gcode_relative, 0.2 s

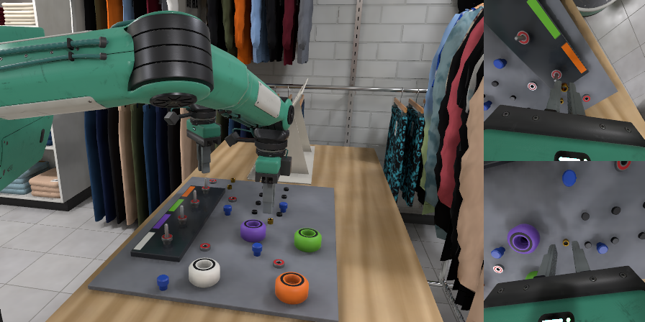R 646 -23 56, -1 0 -100, 31 95 0, 27. L 503 160 87, 0 0 -100, -41 91 0, 12. Base. Camera 503 -834 421, 10 95 -30, 100 -10 1

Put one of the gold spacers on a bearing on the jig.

T1 G91 G1 X3.8 Y-0.2 Z-1.9
T2 G91 G1 X2.7 Y-10.1 Z4.3 A0.0 B-0.4 C-6.9 S0.0
